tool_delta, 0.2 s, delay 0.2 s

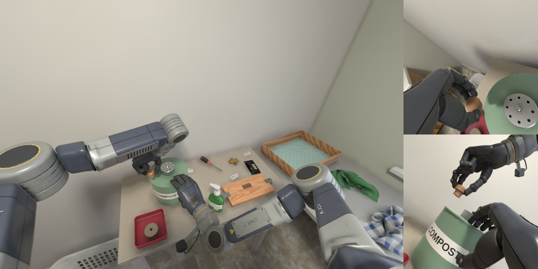R -96 542 383, -47 58 66, -34 -81 47, 62, tips 15 8 125, 21 85 125, 4 85 125, -12 86 122, -27 88 109. L -191 455 406, -1 100 -1, 99 1 -14, 23, tips 15 -27 124, 24 -64 125, 6 -66 125, -10 -43 56, -22 -42 51. Base. Camera 659, 0 58 81, 100 0 0

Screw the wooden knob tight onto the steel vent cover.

R500490506504500500485t500500500i500491500m500483498l500500500 L556532482500500468485t502480494i499509497m500510496r500500500l501501501 B500500500
